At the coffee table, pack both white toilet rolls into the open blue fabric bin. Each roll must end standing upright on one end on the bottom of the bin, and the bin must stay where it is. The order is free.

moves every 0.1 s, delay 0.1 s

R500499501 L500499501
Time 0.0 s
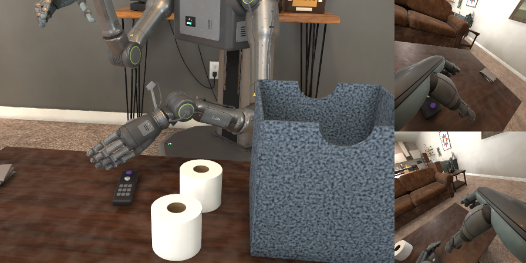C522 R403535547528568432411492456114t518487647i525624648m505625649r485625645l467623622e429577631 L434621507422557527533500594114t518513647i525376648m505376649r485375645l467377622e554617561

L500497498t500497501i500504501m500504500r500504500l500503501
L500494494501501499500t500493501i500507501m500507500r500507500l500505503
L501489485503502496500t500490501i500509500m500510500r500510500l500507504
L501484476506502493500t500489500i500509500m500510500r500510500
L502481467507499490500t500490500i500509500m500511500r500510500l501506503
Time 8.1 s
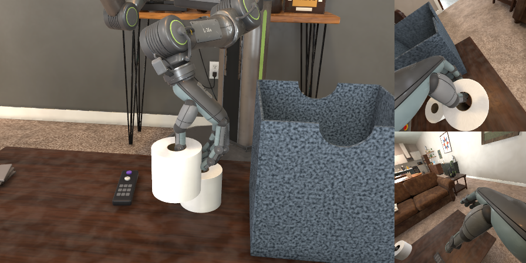C522 R403497547528568432411492456114t518487647i525624648m505625649r485625645l467623622e428541630 L499591428478597487403478508027t518467648i525422649m504422649r485427645l467425630e525529514

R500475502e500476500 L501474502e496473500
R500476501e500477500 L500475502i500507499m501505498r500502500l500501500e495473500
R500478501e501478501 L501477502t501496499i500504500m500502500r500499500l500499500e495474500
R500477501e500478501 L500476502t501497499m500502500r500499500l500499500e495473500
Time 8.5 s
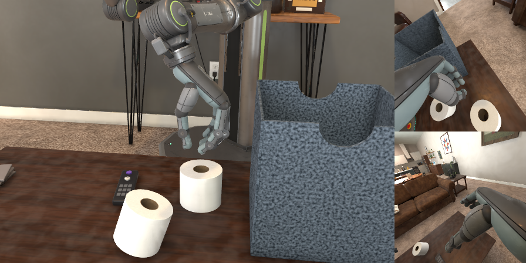C522 R403489547528568432410492456114t518487647i525624648m505625649r485625645l467623622e428533630 L499582428477597487403478508013t518458646i525429648m505427648r485428645l467426630e525520514

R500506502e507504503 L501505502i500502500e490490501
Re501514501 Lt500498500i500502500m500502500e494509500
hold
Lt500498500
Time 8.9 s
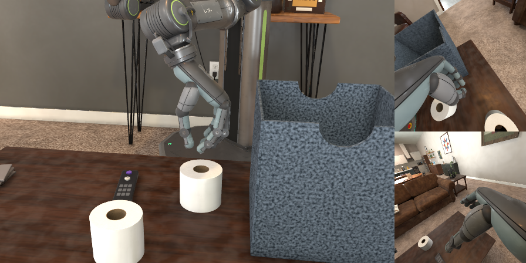C522 R403490547528568432410492456114t518487647i525624648m505625649r485625645l467623622e429532631 L499584429477597487403478507007t519455645i525432648m505429648r485427645l467425630e524517514

Lt500498500i500502500m500502500
L500494503t500501500i500499500m500499500r500498500l500498500
L497491502500501500500t499512502i500489501m500490501r500491500l500491501
L492483499499503501500t499523503i500480501m500485501r500485500l500486501
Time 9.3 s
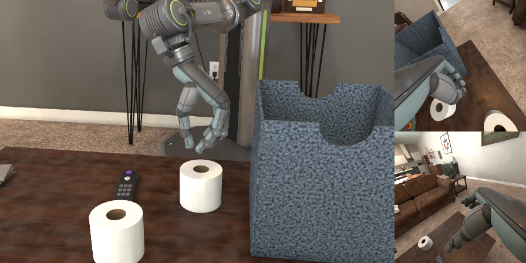C522 R403490547527568432411492456114t518487647i525624648m505625649r485625645l467623622e428533630 L499582428477597487403478508007t519455645i525432648m505429648r485426645l467423630e525519514

L486474497499505502500t499524502i500479501m500485501r500488500l500486500
L480462494498507503500t500516501i500486500m500487500r500489500l500489499
L474452492498509503500r500493500
L471445491498510504500
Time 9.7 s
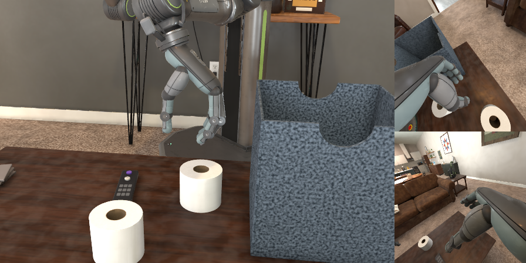C522 R403490547528568432411492456114t518487647i525624648m505625649r485625645l467623622e428533630 L493573426474596487404476514053t518480648i525409649m505410649r485409645l467406630e524516513

L470442490497511504500
L470442491496511505500
L470443491496510505500
L470443492496510505500
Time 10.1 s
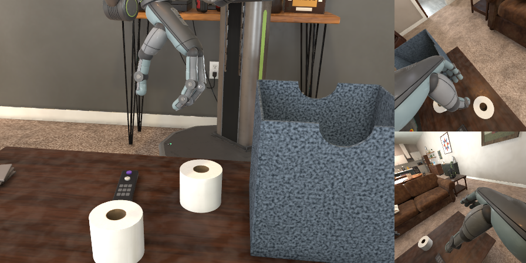C522 R403490547528568432411492456114t518487647i525624648m505625649r485625645l467623622e428533630 L482553422468594488408472528056t518482648i525408649m505408649r485407645l467405630e519506511

L470443492495510505500
L472446494495510505500
L476452495495509505500
L482462497496507504500
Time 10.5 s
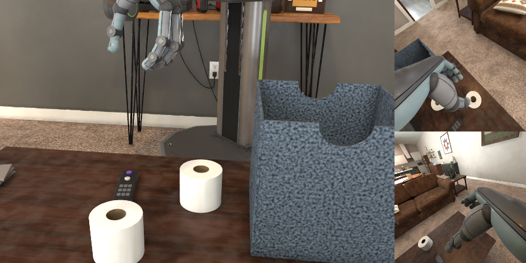C522 R403490547528568432411492456114t518487647i525624648m505625649r485625645l467623622e428533630 L471534419461591488414468540056t518482648i525408649m505408649r485407645l467405630e513494510

L488473498496504503500
L493483500
L497492501499501501500
hold
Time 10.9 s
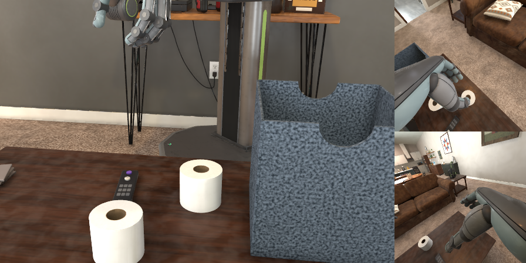C522 R403490547528568432411492456114t518487647i525624648m505625649r485625645l467623622e428533630 L466525417457589486417467546056t518482648i525408649m505408649r485407645l467405630e511488510

hold
hold
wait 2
L502497504
L502497505
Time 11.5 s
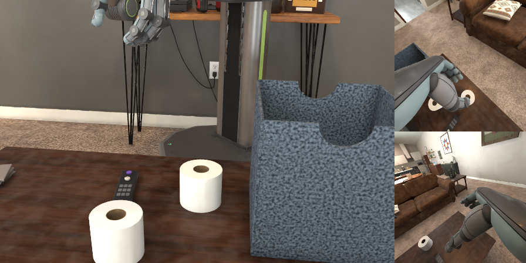C522 R403490547528568432411492456114t518487647i525624648m505625649r485625645l467623622e428533630 L466525417457589487418467546056t518482648i525408649m505408649r485407645l467405630e511488510

L502497505
hold
hold
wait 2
R501501502e498503500 L501501503e496500501
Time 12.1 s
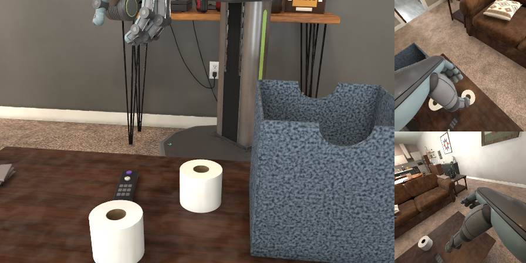C522 R403490547528568432411492456114t518487647i525624648m505625649r485625645l467623622e428533630 L466525418457589487418467546056t518482648i525408649m505408649r485407645l467405630e512489510

R501505502e498507500 L501505503e496504501
R500510501e498512500 L501510503e496509501
R500515501e498516500 L501514502e496512501
R500519501e499520500 L501518502e496516501
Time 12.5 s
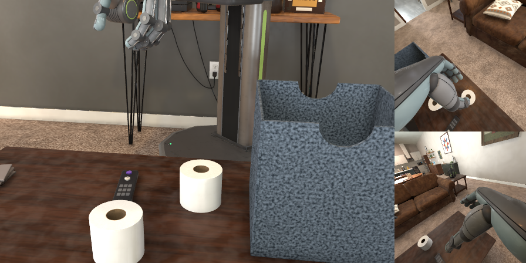C522 R403493547528568432411492456114t518487647i525624648m505625649r485625645l467623622e428535630 L466527418457589487418467546056t518482648i525408649m505408649r485407645l467405630e512491509

R500523502e500524501 L501522502e496520501
R500527502e502527501 L501526502e496523501
R500530502e503530502 L501529503e496525501
R501529501e502529501 L500528503e496524501
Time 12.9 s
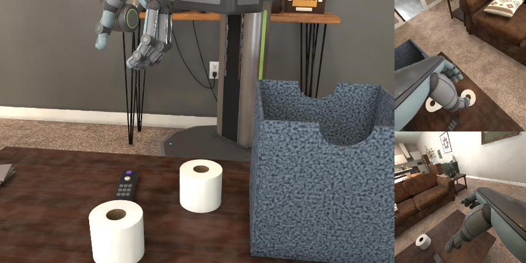C522 R403502547527568432410492456114t518487647i525624648m505625649r485625645l467623622e428543630 L466536418457589487418467546056t518482648i525408649m505408649r485407645l467405630e512499509

R501527501e501527501 L500526503e496524501
R500525502e500526500 L501524502e496522501
R500523502e498524500 L501522502e496521501
R500524502e499525500 L501524502e496522501
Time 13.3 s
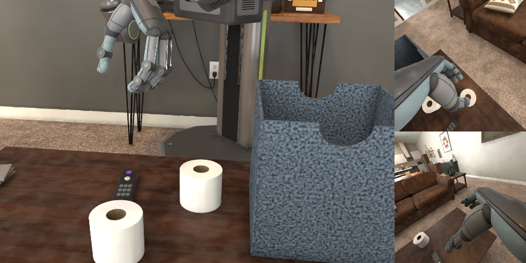C522 R403512547528568432411492456114t518487647i525624648m505625649r485625645l467623622e429553631 L466547418457589487418467546056t518482648i525408649m505408649r485407645l467405630e512510510

R500523501e499525500 L501523502e496522501
R500524501e500525500 L501524502e496522501
R500523501e499524500 L501522502e496521501
R500525502e500526501 L501523503e496522501
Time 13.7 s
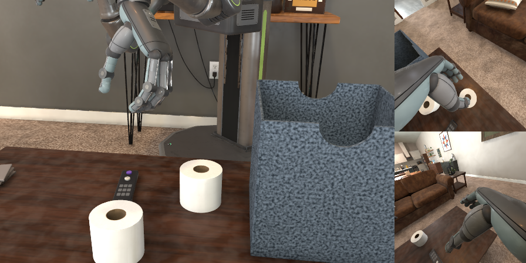C522 R403521547527568432410492456114t518487647i525624648m505625649r485625645l467623622e429562630 L466556418457589487418467546056t518482648i525408649m505408649r485407645l467405630e512519510

R501524502e500525501 L501523503e496522501
R501523502e500525500 L500523502e496522501
R501524501e499525500 L500524502e496522501
R500526501e499527500 L500525502e496523501
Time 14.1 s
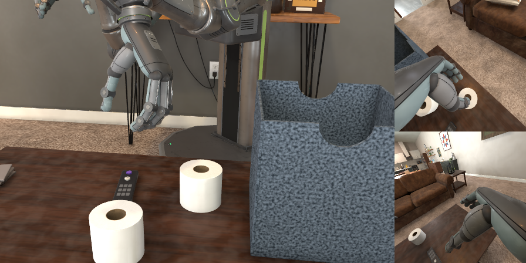C522 R403530547528568432411492456114t518487647i525624648m505625649r485625645l467623622e429571631 L466565418457589487418467546056t518482648i525408649m505408649r485407645l467405630e512528510

R500527501e499527501 L501526502e497525501
R500525502e498526500 L501524502e497524501
R500526502e499527501 L501525502e497524501
R500524502e499526500 L501523502e496523501
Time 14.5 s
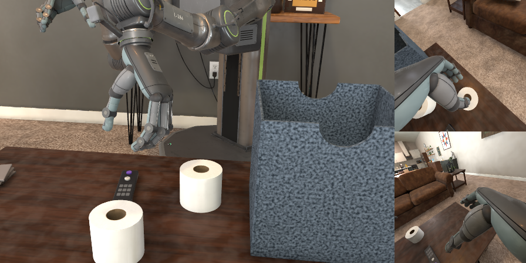C522 R403540547528568432411492456114t518487647i525624648m505625649r485625645l467623622e429581630 L466574418457589487418467546056t518482648i525408649m505408649r485407645l467405630e512537510

R500526501e500527501 L501525502e497524501
R500525501e500526500 L501525502e497524501
R500525501e500526500 L501525502e497523501
R500523501e499525500 L500523502e496522501
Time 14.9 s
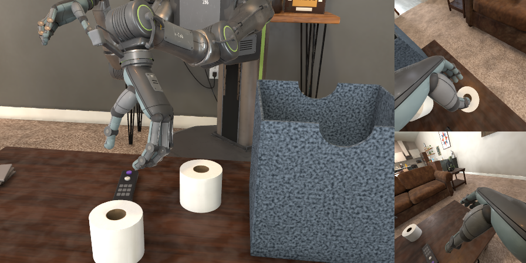C522 R403549547528568432410492456114t518487647i525624648m505625649r485625645l467623622e429591631 L466584418457589487418467546056t518482648i525408649m505408649r485407645l467405630e512547510

R500524501e499525500 L500523502e496522501
R500525502e500526500 L500524502e497523501
R500524502e500526500 L501523502e497523501
R501524501e500526500 L501523502e497523501
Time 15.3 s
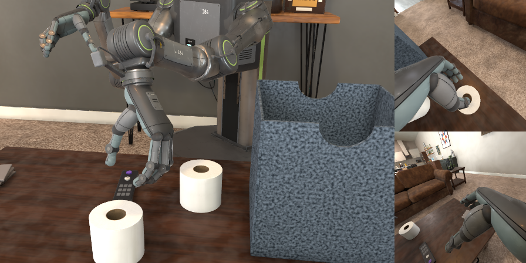C522 R403559547528568432410492456114t518487647i525624648m505625649r485625645l467623622e429600631 L466593418457589487418467546056t518482648i525408649m505408649r485407645l467405630e511556510

R501524501e499526500 L501523502e497524501
R500523501e498525500 L501523502e497523501
R500520501e497522499 L500520502e496521501
R500515501e496518499 L500515502e496516501
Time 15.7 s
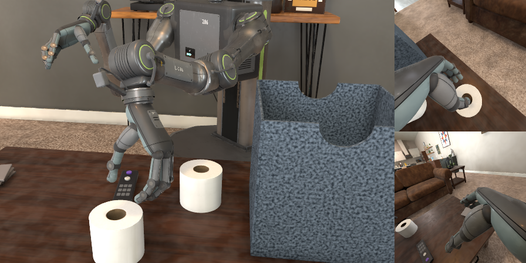C522 R403567547528568432410492456114t518487647i525624648m505625649r485625645l467623622e428609630 L466602418457589487418467546056t518482648i525408649m505408649r485407645l467405630e511565510

R500511501e498513500 L501510502e496511501
R500506502e499508500 L501505502
hold
hold
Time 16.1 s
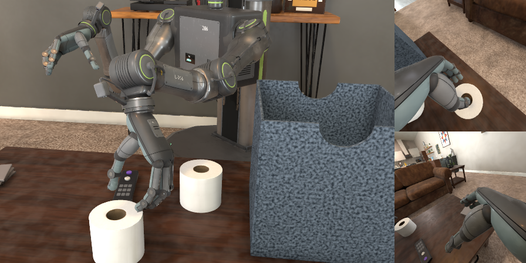C522 R403571547528568432411492456114t518487647i525624648m505625649r485625645l467623622e427614630 L466606418457589487418467546056t518482648i525408649m505408649r485407645l467405630e511570509

R500500501
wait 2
L501503502
L502508503
L502517503
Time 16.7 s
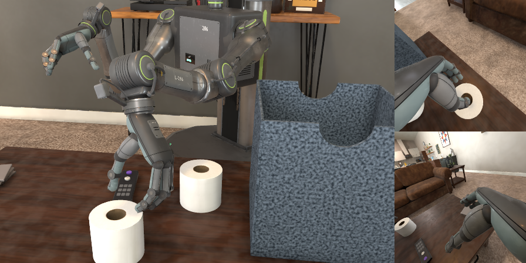C522 R403571547528568432411492456114t518487647i525624648m505625649r485625645l467623622e427614630 L466607418457589487418467546056t518482648i525408649m505408649r485407645l467405630e511571510

L501525502
L501530502
L500531502t500497500i500501500m500501500r500502500l500502500
L501531502t500493500i500505500m500505500r500506500l500505500
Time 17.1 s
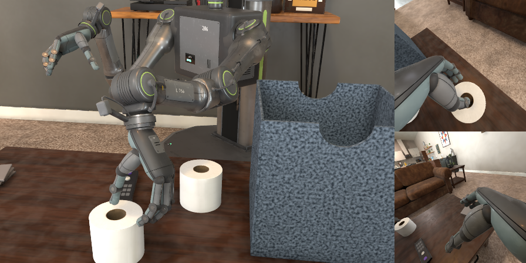C522 R403571547528568432411492456114t518487647i525624648m505625649r485625645l467623622e427614630 L467616418457589487418467546056t518481648i525408649m505408649r485407645l467405630e512576510

L500529502t500490500i500508500m500508500r500509500l500508500
L500523502t500489500i500510500m500510500r500510500l500510500
L500516502t500489500i500511500m500511500r500510500l501510500
Lt500489500i500511500m500498500r500510500l501511500
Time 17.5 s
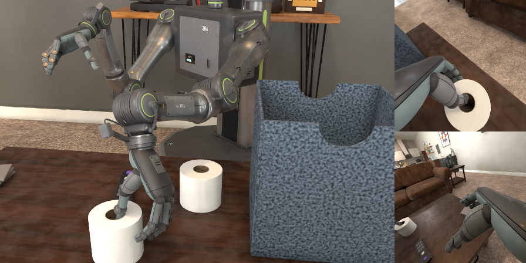C522 R403572547528568432411492456114t518487647i525624648m505625649r485625645l467623622e427614630 L466626418457589487418467546035t518470648i525417649m505417649r485417645l467415630e513582511

L501503502t500498499i500499500m500500499r500503500l500503500
Lt500494498i500499499m500501499
Lt501491497i500502499m500504500
Lt501490497i500504499m500503500
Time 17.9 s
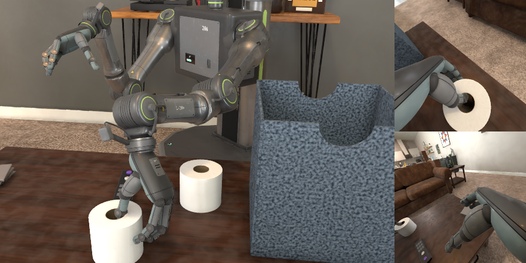C522 R403572547528568432411492456114t518487647i525624648m505625649r485625645l467623622e428614630 L466628418457589487418467546033t518469648i525419649m505417649r485422645l467420630e513583511

Lt500490498i500505499m500504500r500501500l500501500
Lm500505499
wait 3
R500496501 L501497502
R500493501e500494500 L501493502e497492501
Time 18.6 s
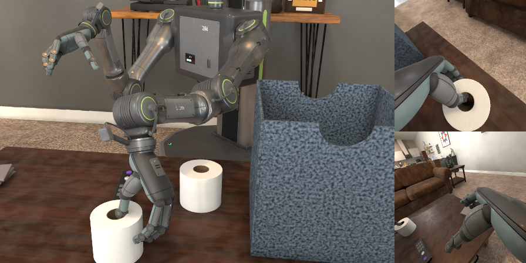C522 R403571547528568432411492456114t518487647i525624648m505625649r485625645l467623622e428614630 L466627418457589487418467546031t518468648i525420649m505417649r485423645l467421630e513583511

R500488501e500489501 L501488501e497487501
R500484501e501485501 L500483501e497482501
R500480502e501482501 L501479502t501491498i500505499m500505499r500501500l500501500e497479501
R500477501e501478501 L501475502e497475501
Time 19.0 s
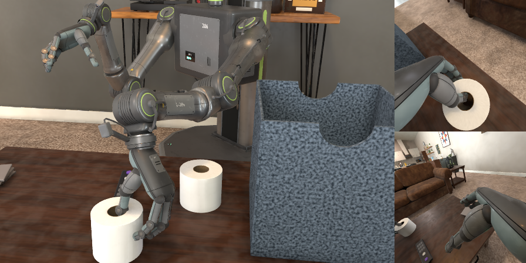C522 R403568547528568432411492456114t518487647i525624648m505625649r485625645l467623622e427611630 L467625418457589487418467546030t518467648i525420649m505417649r485423645l467421630e513580511

R500474501e500475500 L501472502e497472501
R501470501e498473499 L501468502e497470500
R501468502e496471499 L500467502e497470500
R500471502e498473499 L500469501e497471500
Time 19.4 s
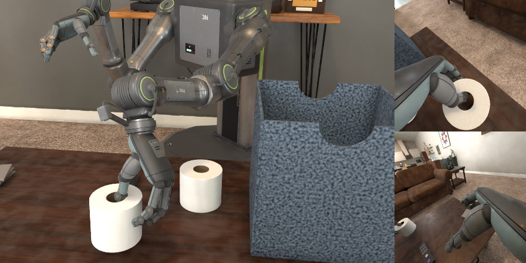C522 R403559547528568432411492456114t518487647i525624648m505625649r485625645l467623622e427602630 L467616418457589487418467546030t518467648i525420649m504417650r485424645l467422630e513571511

R500474502e499476500 L501473502e496472501
R500476501e500477501 L501475502e497473501
R500475501e500476500 L501474502e497473501
R500474501e500475500 L501473502t500491498i500505499m501506498r500501500l500501500e497473501
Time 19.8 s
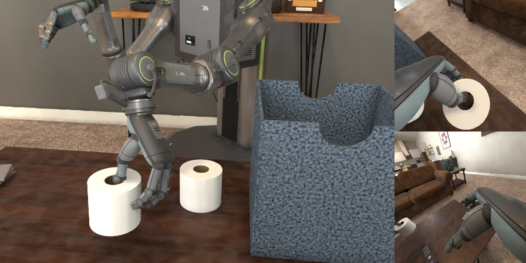C522 R403550547528568432410492456114t518487647i525624648m505625649r485625645l467623622e427593630 L467606418457589487418467546030t518466648i525420649m504417650r485424645l467422630e513562511

R500473501e500475500 L501472502e497472501
R500473501e500474500 L501472502e496471501
R501474502e500475500 L501473502e496471501
R501475502e501476501 L500474502e496472501
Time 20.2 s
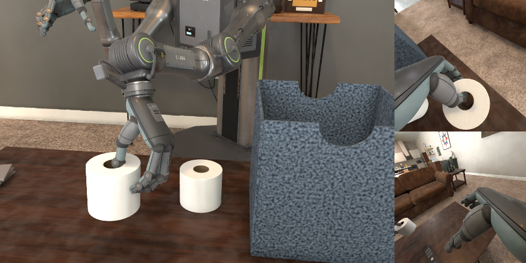C522 R403540547528568432411492456114t518487647i525624648m505625649r485625645l467623622e426583630 L467597418457589487418467546029t518467648i525421649m505418649r485425645l467423630e513553511

R500474502e500476500 L500473502e496472501
R500474501e500475500 L500473502e496472501
R500474501e500476500 L501473502e496472501
R500475501e500476500 L501474502e497473501
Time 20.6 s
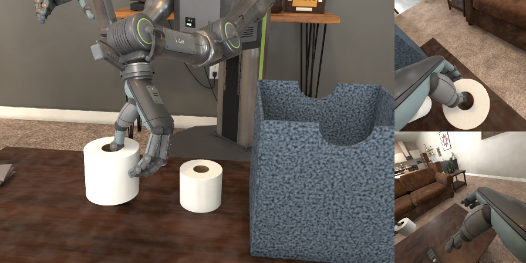C522 R403531547528568432411492456114t518487647i525624648m505625649r485625645l467623622e427574630 L466588418457589487418467546029t518467648i525421649m505418649r485425645l467423630e513544511

R500475502e500477501 L501474502e497473501
R500474502e499475500 L501472502e496472500
R500475502e500477501 L501474502e496472501
R501474501e500475500 L501472502e496472501
